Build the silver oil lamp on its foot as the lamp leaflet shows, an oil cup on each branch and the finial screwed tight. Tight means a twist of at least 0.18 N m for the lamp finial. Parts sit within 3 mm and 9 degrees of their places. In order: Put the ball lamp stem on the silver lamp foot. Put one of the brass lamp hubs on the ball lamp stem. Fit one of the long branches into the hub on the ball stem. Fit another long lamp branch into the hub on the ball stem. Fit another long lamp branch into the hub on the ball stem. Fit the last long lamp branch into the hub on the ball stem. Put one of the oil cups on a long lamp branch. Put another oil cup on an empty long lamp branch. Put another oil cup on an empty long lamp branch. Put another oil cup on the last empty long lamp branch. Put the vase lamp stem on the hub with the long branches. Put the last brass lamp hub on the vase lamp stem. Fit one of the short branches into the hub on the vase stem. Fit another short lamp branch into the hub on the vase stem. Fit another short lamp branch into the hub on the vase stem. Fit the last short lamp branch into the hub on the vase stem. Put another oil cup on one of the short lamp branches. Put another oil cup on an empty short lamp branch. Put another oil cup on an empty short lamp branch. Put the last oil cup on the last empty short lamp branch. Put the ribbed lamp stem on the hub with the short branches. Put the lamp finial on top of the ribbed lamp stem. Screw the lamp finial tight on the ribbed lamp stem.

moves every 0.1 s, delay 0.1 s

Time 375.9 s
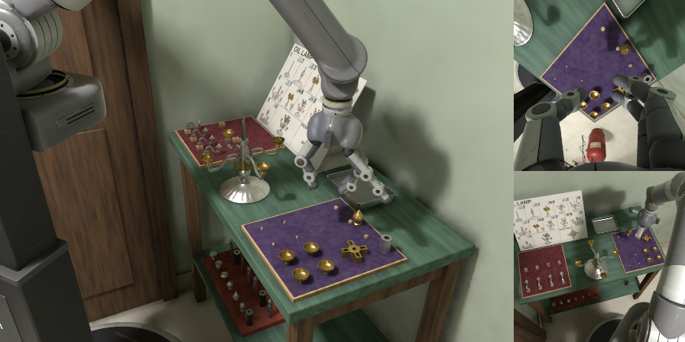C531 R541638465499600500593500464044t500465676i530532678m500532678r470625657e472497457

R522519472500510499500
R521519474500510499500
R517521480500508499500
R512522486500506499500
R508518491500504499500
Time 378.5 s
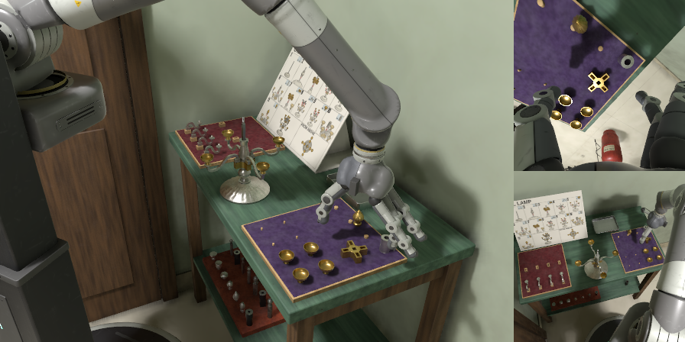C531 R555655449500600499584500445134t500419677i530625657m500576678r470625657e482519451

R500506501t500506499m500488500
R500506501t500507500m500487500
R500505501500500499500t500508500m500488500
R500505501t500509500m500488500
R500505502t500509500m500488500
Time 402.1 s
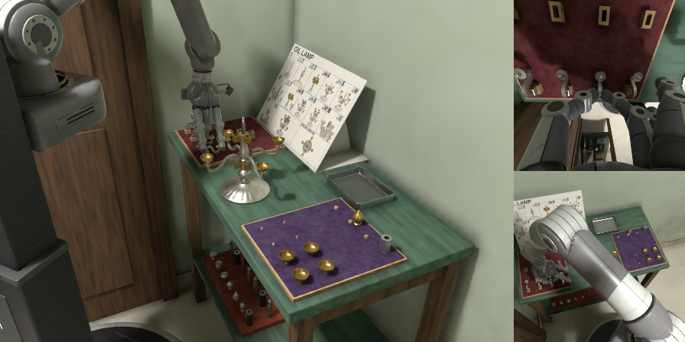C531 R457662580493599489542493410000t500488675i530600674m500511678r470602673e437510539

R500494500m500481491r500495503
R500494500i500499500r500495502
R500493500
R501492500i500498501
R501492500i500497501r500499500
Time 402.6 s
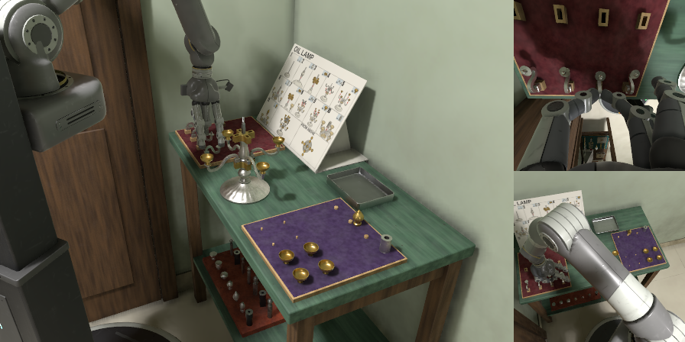C531 R457659580493599489542493410000t500488675i530597675m500511678r470595676e437508539

R500489501
R499483502500499500500e498489494
R499475502500498500500e497483490
R499470501500496500500e495479488
R499471501501491500500
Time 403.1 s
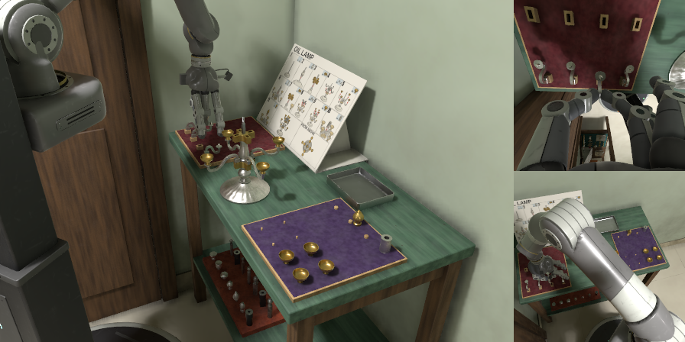C531 R457649581494599490544494411000t500488675i530594676m500511678r470594676e435502535

R500475500502486500500
R501476499503484501500
R501476498503484501500
R502476498502484500500
R500477497502484501500
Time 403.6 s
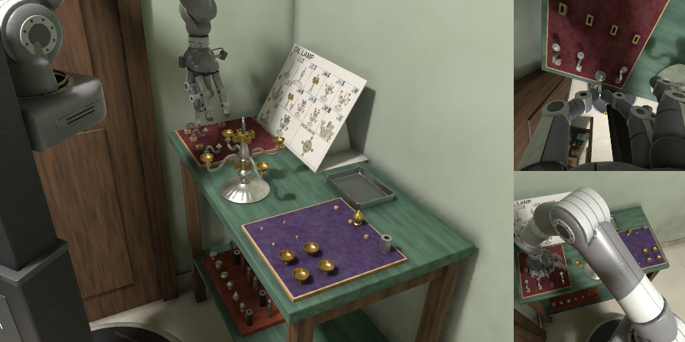C531 R457634580496600493569498428000t500488675i530594676m500511678r470594676e434489526

R505479491501484501500
R510481484500483500500
R512483480500483500500
R510483480500484501500
R511483481500484501500
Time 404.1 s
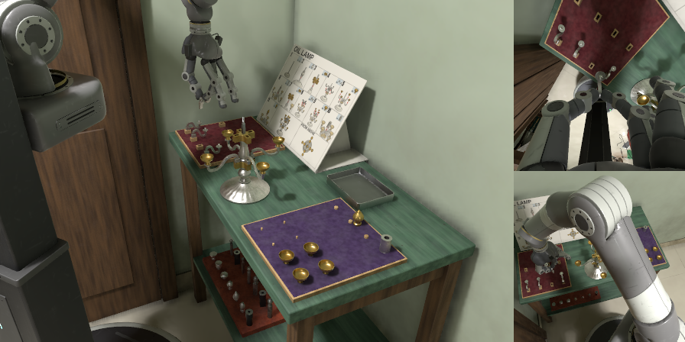C531 R461624573497600494587499451000t500488675i530594676m500511678r470594676e434483518

R512482481499484500500
R512482481499484500500
R511482480499484500500
R511484480500484500500e502490478
R511487480500484500500
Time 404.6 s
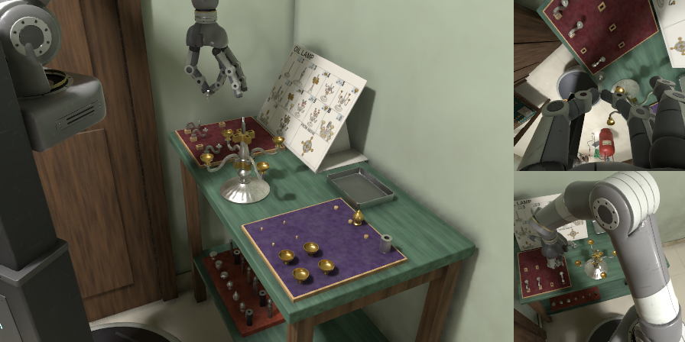C531 R468613561500600493599499483000t500488675i530594676m500511678r470594676e435474504

R512493480499484500500
R513498480499484499500
R513502479500484499500
R513503478500484499500
R514503478500484498500
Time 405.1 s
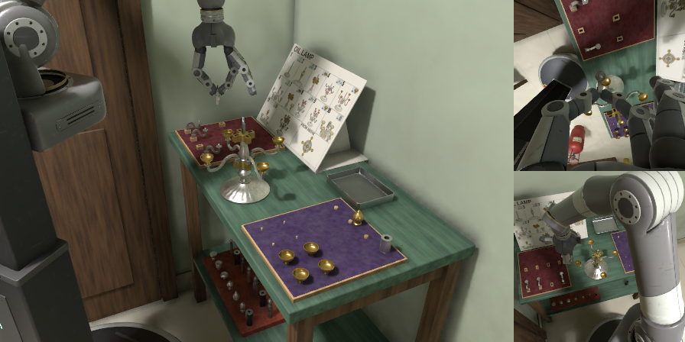C531 R474612551503600493599498512000t500488675i530594676m500511678r470595676e436472498

R514503478500484498500
R513502478499484498500
R513502478499484498500
R514503477500485499500
R514505476500488499500
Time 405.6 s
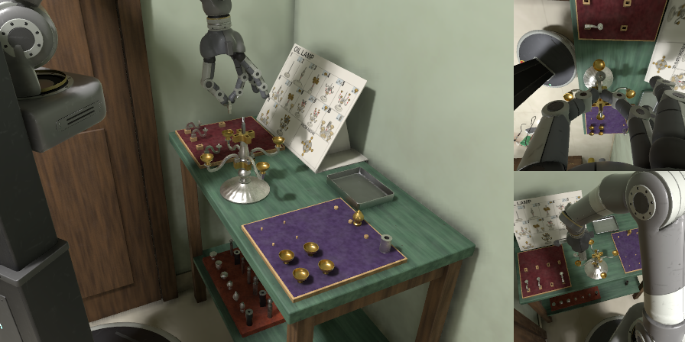C531 R481614538508600495591495542000t500488675i530594676m500511678r470595676e437470491

R514507477500494499500
R511508480
R507508488500500500500
R503508494
R501505498
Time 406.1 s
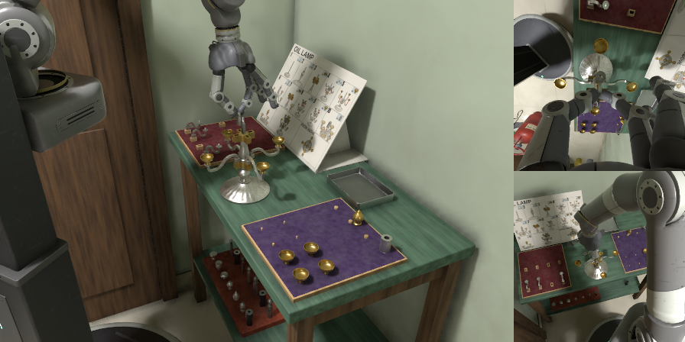C531 R487618528509599496587494549000t500488675i530594676m500511678r470595676e441471486

R500502500
hold
hold
R500500500
R500501500501499500500
R500502500
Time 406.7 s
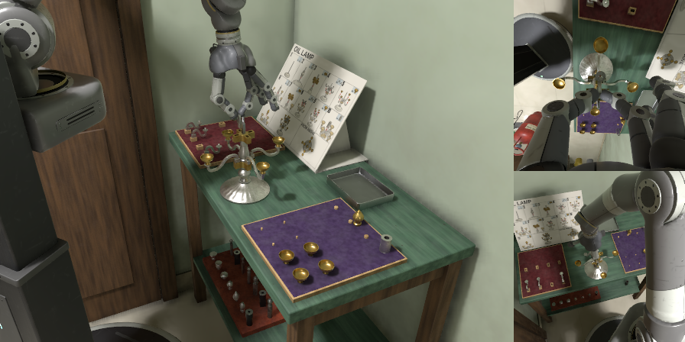C531 R487619528509599496587494550000t500488675i530594676m500511678r470595676e441472487

R500502500502500500500
R501502500
hold
R500501499
R500502500
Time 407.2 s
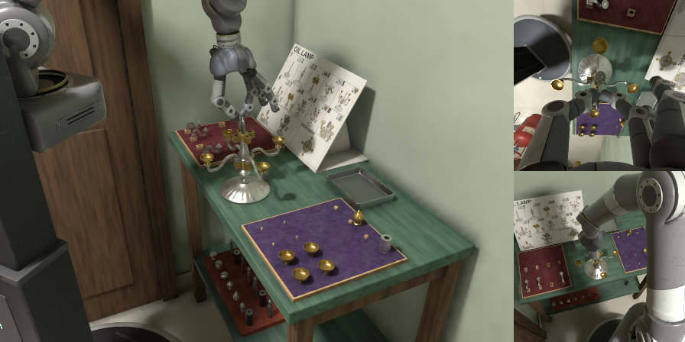C531 R488620528509600498586493550000t500488675i530594676m500511678r470595676e442472486

hold
hold
R500500500
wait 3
R499500499
hold
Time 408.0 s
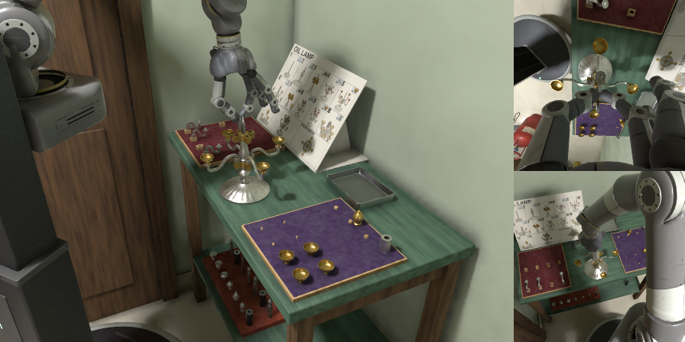C531 R487621528509600498586493550000t500488675i530594676m500511678r470595676e443472487

hold
R500500500
R500501500
hold
hold
R500501500
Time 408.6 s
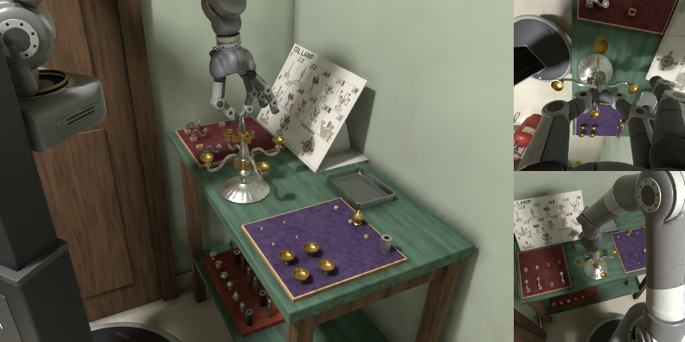C531 R487621528509600498586493550000t500488675i530594676m500511678r470595676e443472487

hold
hold
R500500499
hold
hold
